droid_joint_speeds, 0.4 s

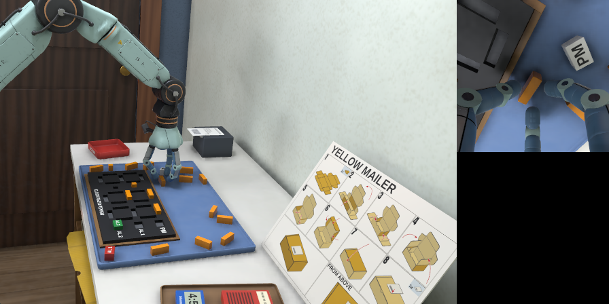R joints -19 28 93 -4 48 11, 484 170 893, 1 0 -100, 98 18 1, 30, tips 0 -23 147, 20 12 147, -20 11 147. Torso joints 227. Base. Camera 417 -1121 1463, 18 92 -35, 98 -15 10

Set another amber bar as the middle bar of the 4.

[0.00, 0.03, 0.00, -0.01, -0.03, 0.00, 0.88, 0.000, 0.018, -0.001, -0.017, -0.010, 0.002, 0.015, -0.007, -0.001, 0.000, 0.000, 0.000, 0.000]
